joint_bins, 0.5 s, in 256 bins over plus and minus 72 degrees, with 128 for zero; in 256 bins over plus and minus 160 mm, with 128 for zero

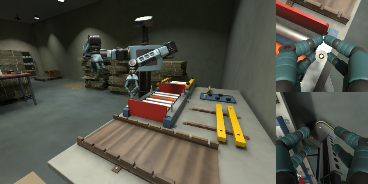R joints 81 100 -64 122 -79 104 -15, 332 -420 260, 0 0 -100, -78 -63 0, 39, tips 19 -28 131, 19 28 131, -19 28 131, -19 -28 131. L joints 99 -18 -111 82 -117 66 5, 444 -204 136, 57 -18 -80, -30 -95 0, 0, tips 19 10 128, 19 -6 127, -19 -17 131, -19 15 131. Torso joints 809. Base. Camera 1243 -313 379, -94 18 -28, 20 98 -3

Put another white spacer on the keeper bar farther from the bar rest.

128 128 128 128 128 128 128 90 128 128 128 128 128 128 128 128 128 128 128 128 110 129 128 123 112 131 127 4 128 130 129 128 125 129 128 126 129 128 130 129 128 128 128 128
